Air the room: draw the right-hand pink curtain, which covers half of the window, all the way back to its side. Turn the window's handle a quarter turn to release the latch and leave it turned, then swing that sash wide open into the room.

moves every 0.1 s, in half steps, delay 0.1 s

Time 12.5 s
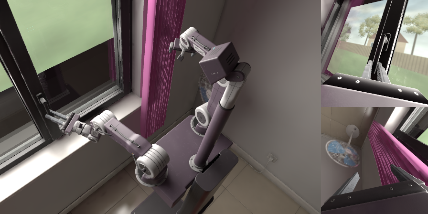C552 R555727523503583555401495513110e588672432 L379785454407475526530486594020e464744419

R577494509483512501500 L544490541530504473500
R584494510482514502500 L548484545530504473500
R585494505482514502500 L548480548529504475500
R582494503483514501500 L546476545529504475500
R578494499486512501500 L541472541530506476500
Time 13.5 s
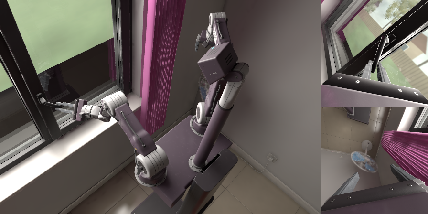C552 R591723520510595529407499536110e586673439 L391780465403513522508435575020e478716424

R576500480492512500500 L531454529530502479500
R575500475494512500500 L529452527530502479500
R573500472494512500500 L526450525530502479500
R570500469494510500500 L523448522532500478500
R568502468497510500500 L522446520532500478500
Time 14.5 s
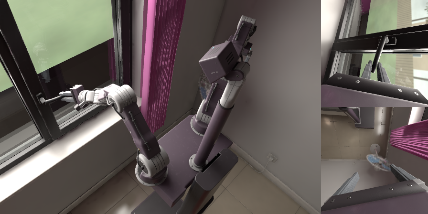C552 R622724506513597520415500553110e587672437 L397767471417544535471414541019e485695412

R546502477499508499500 L507438504525496488500
R537502480500506500500 L506450503521498489500
R530502482500504500500 L504458501517498494500
R521502489
R513500495 L503464500510496501500
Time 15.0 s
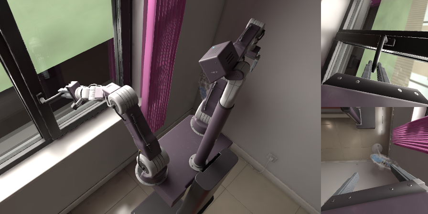C552 R630724501514597519418501557110e587672437 L398762471424550541459414530019e486690406

hold
hold
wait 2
R510500495
R515502495
hold
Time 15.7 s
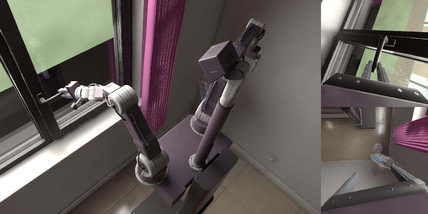C552 R631724501514597518418501557110e587672437 L398762471424550541458414529019e486690405

hold
hold
L510478493496496516500
L519488485488494524500
L533492473491490519500
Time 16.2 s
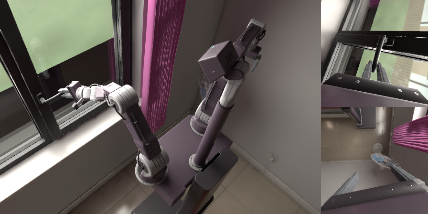C552 R631724501514597518418501557110e587672438 L398762471420547538464412532018e487690406

L544494464497488506500
L554494457499488501500
L561494455500486503500
L568494454500484503500
L573494453500482503500
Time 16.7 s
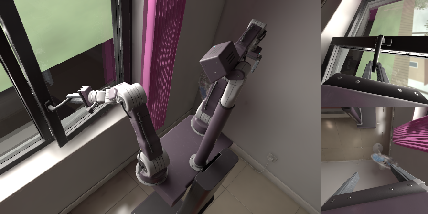C552 R632724501514597518418501557110e587672438 L411762461414544525463412529017e494686407

L579494453499482501500
L583494454499480501500
L585494459500482503500
L582494462500482503500
L575494469499484501500
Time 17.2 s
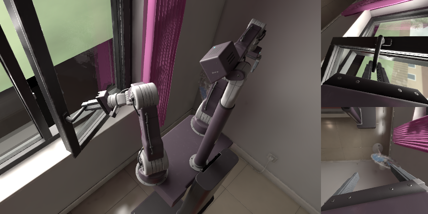C552 R632724501514597518418501557110e587672438 L433762449411544507458412521017e506682406

L564494475497486503500
L553494481499490504500
L543494486499494504500
L531494490500496503500
L521494492499498501500
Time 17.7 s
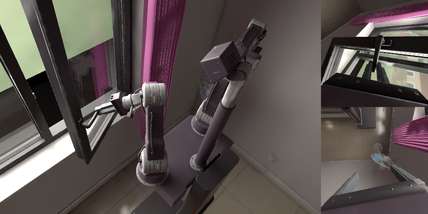C552 R632724501514597518418501557110e587672438 L448762443410544495456412516017e513682407

L513494495
hold
hold
L499502499500502503528
L503500500501502501500
L524490498
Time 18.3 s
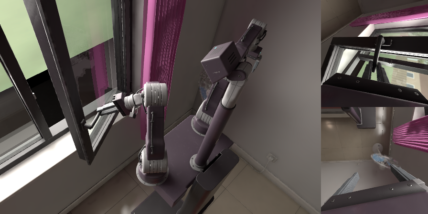C552 R633724501514597518418501557110e587672438 L450762443410544494456412515024e515682407

L541476497501500499500
L546452486505496494500
L539430470511492485500
L512420454515488478500
L487418444519484474460
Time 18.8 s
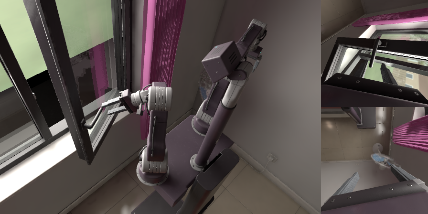C552 R633725501514597518418501557110e587672438 L460750440414550495449414508045e518675390

R497496494500500500500 L472418442520482472460
L470420445520482472460
L473420447520482472472
L476420450520482472500
L476418450519482474500
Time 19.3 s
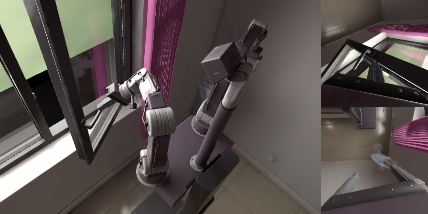C552 R633724500513597518418501557110e587672438 L454730426429570494431429486000e518672369

R499500501 L474418449519484474500
L470422450519486474500
L466428452522486474500
L459442456525490474500
L451454462526496475500
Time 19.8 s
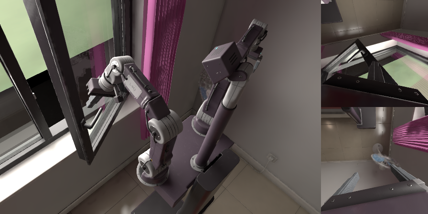C552 R633725500513597518418501557110e587672438 L448709412450587502419454463000e521673368

R497498500 L444474470528504479500
L440494480529510483500
L437514488529516486500
L438528497528520490500
L439540504528522496500
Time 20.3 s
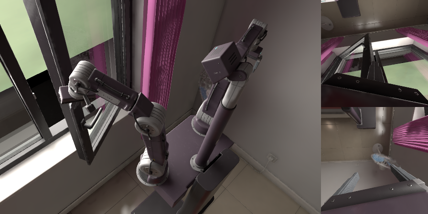C552 R633724501513597518418501557110e588672438 L434703406468591528410481460000e508673373

L442546506530524498500
L444550508530524498500
L444550508528524499500
L445548509528524499500
L445548509528524499500
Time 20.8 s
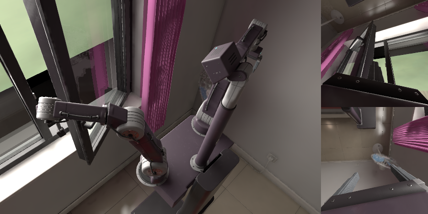C552 R633724500513597518418501557110e588672438 L418716407481580557403493478000e492677370

L445550509528524499500
L447548510528524499500
L457542523530524498500
L472536536530524498500
L495524561528522499500
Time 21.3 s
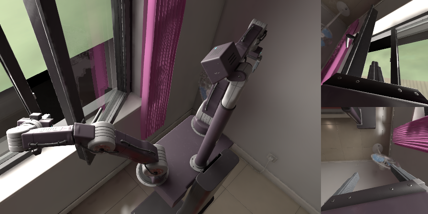C552 R632724500513597518418501557110e588672438 L403729411501560580400498502000e463698365

L516514580527522500500
L529504584523518499500
L532500574518514498500
L528498556514512499500
L520498537508508500500
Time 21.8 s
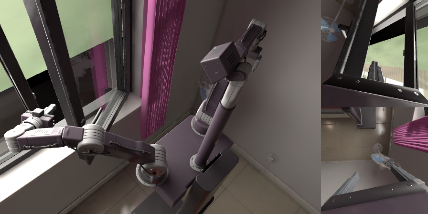C552 R632724501514597518418501557110e587672438 L407732429516543589402497518000e460702370

L509498519
hold
L501498499
hold
hold
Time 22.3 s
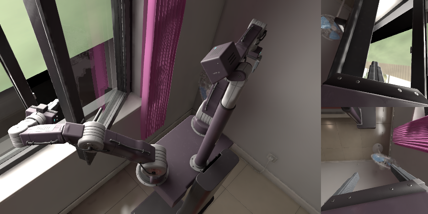C552 R632724500514597518418501557110e587672438 L409732434519540590402497522000e460702372

R503504500 L503502500
R501510501e500510500 L501508501e499512499
R501516501e501518501 L500516500e499522499
R500522500e501526501 L501522499e499528499
R501528499e500530500 L503528500e500530500
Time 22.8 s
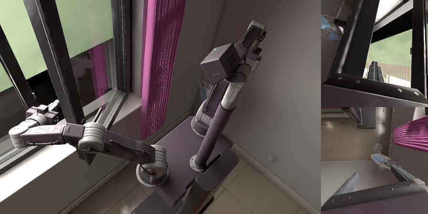C552 R632727501514597518418501557110e588676438 L409735434519540590402497522000e459706372

R501536499e500536500 L503534500e500538500
R503542500e500542500 L501540501e499542499
R503548500e500544500 L501546501e499546499
R501552501e499544499 L503552500e499546499
R500552500e499544499 L501552499e499546499
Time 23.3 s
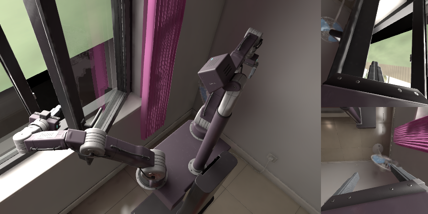C552 R633737500514597518418501557110e587685438 L409745434519540590402497522000e459714372

R501548499e499544499 L501546499e499544499
R503542500e500542500 L503542500e500544500
R503540500e501542501 L503540500e500544500
R501544501e500542500 L501542501e499544499
R501542501e500542500 L501540501e499544499
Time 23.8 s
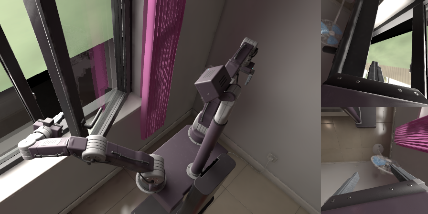C552 R632750500514597518418501557110e587696438 L409758434519540590402497522000e459726372

R500542500e500542500 L503540500e499544499
R501544499e500544500 L501542499e499544499
R501542499e500544500 L501542499e499544499
R501542499e500542500 L501542499e500544500
R503540500e500542500 L503540500e500544500
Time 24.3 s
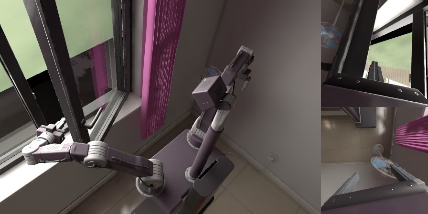C552 R632763500514597518418501557110e587710438 L409771434519540590402497522000e459740372

R503542500e501542501 L501542501e500544500
R501542501e500542500 L501542501e500544500
R501544501e500542500 L501544501e499544499
R500542500e500542500 L501542499e499544499
R501540499e500542500 L501538499e500544500
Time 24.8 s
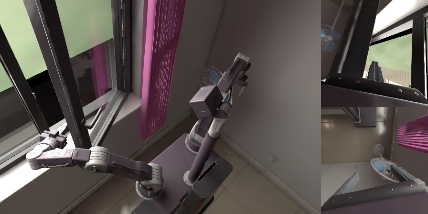C552 R632774501514597518418501557110e587722438 L409783434519540590402497522000e459752372

R501542499e500542500 L503540500e500544500
R503546500e500544500 L503544500e500544500
R501544501e500544500 L501542501e500544500
R501542501e500542500 L500540500e499544499
R500542500e500542500 L500542500e499544499
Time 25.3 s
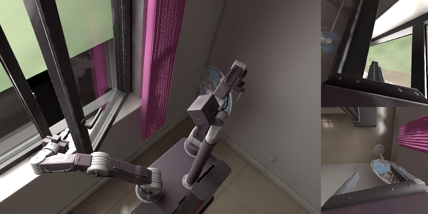C552 R632785500514597518418501557110e587732438 L409793434519540590402497522000e459761372

R501544499e500542500 L501544499e499544499
R501542499e500542500 L503542500e500542500
R503542500e500542500 L503540500e500542500
R501540501e501542501 L501538501e500544500
R501542501e500542500 L501540501e499544499
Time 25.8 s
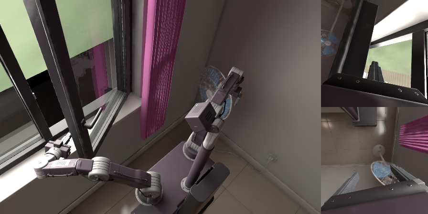C552 R632797500514597518418501557110e587743438 L409805434519540590402497522000e459773372

R500542500e500542500 L503542500e499544499
R501544499e500542500 L501544499e499544499
R501540499e500542500 L501540499e499544499
R503540500e500542500 L500538500e500544500
R501542501e500542500 L501540501e500544500
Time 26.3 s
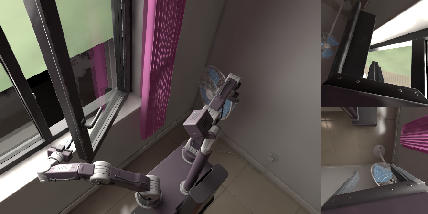C552 R632808500514597518418501557110e587755438 L409816434519540590402497522000e459784372

R501540501e501542501 L503540500e500544500
R500534500e501542501 L503534500e500542500
R501528499e501538501 L500526500e500538500
R501520499e501526501 L500518500e499528499
R503514500e501514501 L501512499e499516499
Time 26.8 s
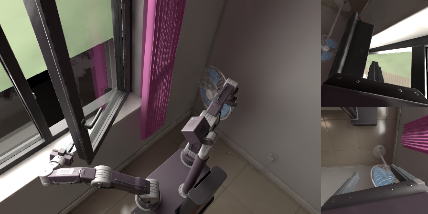C552 R632818501514597518418501557110e587766438 L409826434519540590402497522000e459796372

R501508501 L503506500
hold
hold
L500500500
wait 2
L513500495501504501500
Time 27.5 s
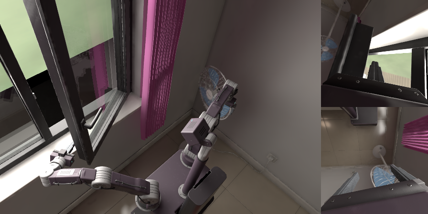C552 R632820501514597518418501557110e588768438 L409827434519540590402497522000e460797372

L529500489499506501500
L546498480497508503500
L561498472496512504500
L581498466495520506500
L592498463493524507500
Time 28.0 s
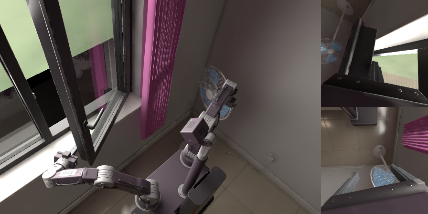C552 R632820501514597518418501557110e587768438 L417828430523541588404495528000e465791371

R504500498 L601498462493528507500
L605498464493530507500
L605498466495532509500
L604498471496534510500
L605498475497534509500
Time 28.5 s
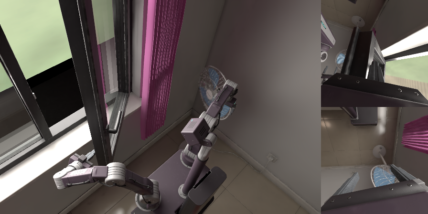C552 R633820501514597518418501557110e587768438 L446828421542549577416489553000e480778370

L605498478499534507500
L607500482500534506500
L607500488503534506500
L606498492504536504500
L605498496504536504500
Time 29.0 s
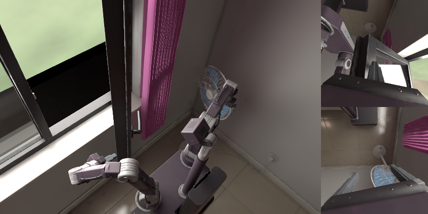C552 R633820500514597518418501557110e587768438 L472828416558552563434484573000e492772372

L603500500504534501500
L601500503506534500500
L595498506506532500500
L588498511507530498500
L583498514507528498500
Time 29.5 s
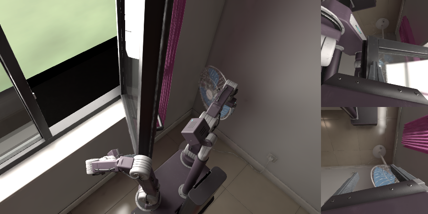C552 R633820501514597518418501557110e587768438 L502828417575550543463479590000e508768374

L577498514508526497500
L570500516507524496500
L564500519505522494500
L559498519505520494500
L552498518507518496500
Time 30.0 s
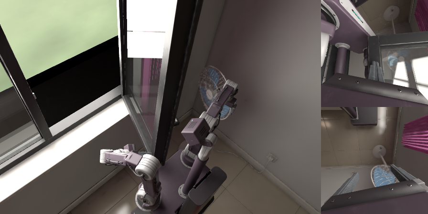C552 R633820500514597518418501557110e587768438 L522828421585545527484474595000e512768374

L546500518506516497500
L542498517504514496500
L535498516504512496500
L529500516504512496500
L526500513503510497500
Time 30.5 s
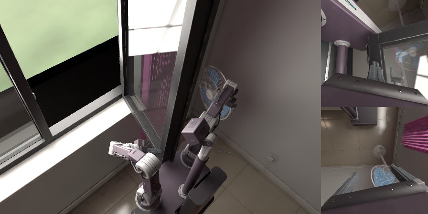C552 R633820501514597518418501557110e587768438 L533828425589542517496471596000e512768376

L520500511503506497500
L514498508503504497500
L512498505500504497500
L507498504
L501500501
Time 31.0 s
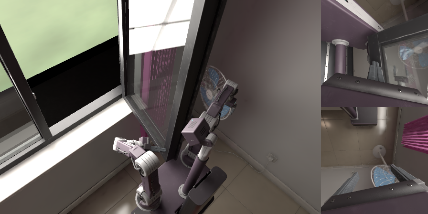C552 R633820501514597518418501557110e587768438 L539828427592539510502469595000e511768379

hold
hold
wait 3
L497500500
hold
L497500500
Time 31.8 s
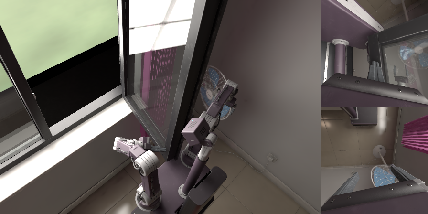C552 R633820501513597518418501557110e587768438 L539828428592539511502469595000e511768379

hold
hold
L483498498500492500500
L463496496500484500500
L446496493500474500500
L435496494500468500540
